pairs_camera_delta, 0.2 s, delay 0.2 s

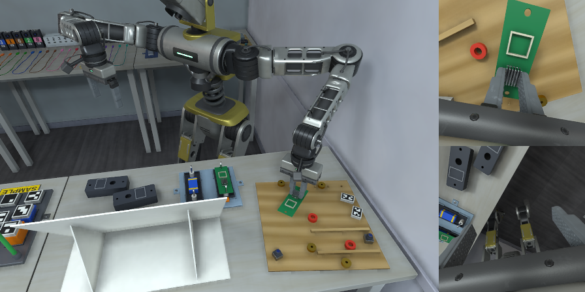R -367 -156 936, 2 77 63, -80 -37 48, 110. L 244 146 899, 3 82 57, -81 -31 49, 20. Base. Camera 772, -2 -77 -63

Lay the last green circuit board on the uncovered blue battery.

R: position x=+0 y=+0 z=+0 | L: position x=-105 y=-21 z=+12 rotation rx=+2.7 ry=+34.3 rz=+24.5 grip=-11 | base forward=+0 left=+0 turn_left=+0.0
